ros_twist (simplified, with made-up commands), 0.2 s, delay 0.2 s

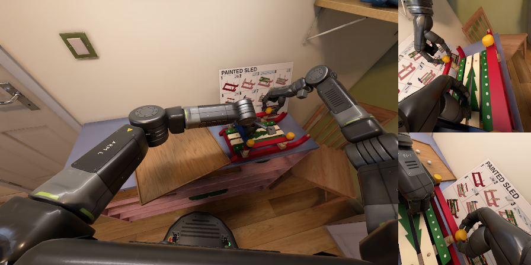R 619 -322 136, 0 0 -100, 63 78 -1, 25, tips 14 24 125, 24 63 126, 6 63 126, -10 40 66, -21 39 60. L 497 -212 79, 0 1 -100, -73 68 1, 16, tips 15 -32 124, 24 -63 125, 6 -63 125, -10 -40 66, -21 -39 60. Base. Head 3 49. Camera 88 2 580, 63 4 -78, 5 -100 0

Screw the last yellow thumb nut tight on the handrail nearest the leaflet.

right_twist: {linear: {x: -0.003, y: 0.000, z: 0.001}, angular: {x: -0.03, y: 0.00, z: -1.67}}
right_gripper: {position: 0.006}
right_thumb: {thumb_x: 0.013, thumb_y: 0.118, thumb_z: -0.035}
right_index: {index_x: -0.005, index_y: -0.060, index_z: -0.019}
right_middle: {middle_x: 0.000, middle_y: -0.038, middle_z: -0.022}
right_ring: {ring_x: 0.000, ring_y: -0.001, ring_z: -0.015}
right_little: {little_x: -0.001, little_y: 0.001, little_z: -0.015}
left_twist: {linear: {x: 0.000, y: 0.000, z: 0.000}, angular: {x: 0.00, y: 0.00, z: 0.00}}
left_gripper: {position: 0.022}
left_thumb: {thumb_x: 0.000, thumb_y: 0.000, thumb_z: 0.000}
left_index: {index_x: 0.000, index_y: 0.000, index_z: 0.000}
left_middle: {middle_x: 0.000, middle_y: 0.000, middle_z: 0.000}
left_ring: {ring_x: 0.000, ring_y: 0.000, ring_z: 0.000}
left_little: {little_x: 0.000, little_y: 0.000, little_z: 0.000}
cmd_vel: {linear: {x: 0.000, y: 0.000}, angular: {z: 0.00}}
head: {pan: 0.00, tilt: 0.00}
